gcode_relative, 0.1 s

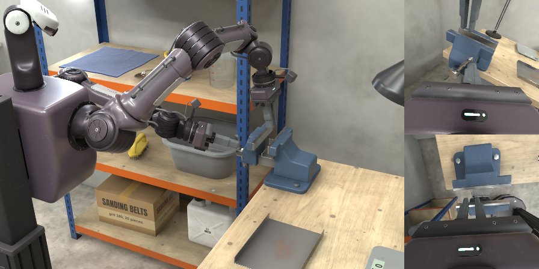R 507 -479 150, 0 -19 -98, -100 0 0, 14. L 437 -391 93, 35 -89 -28, -90 -41 17, 0. Camera -818 -977 830, 78 43 -45, 47 -88 -3

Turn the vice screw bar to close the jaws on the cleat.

T1 G91 G1 X0.0 Y-0.3 Z-0.1
T2 G91 G1 X12.3 Y-0.6 Z4.7 A0.0 B0.0 C0.0 S0.5
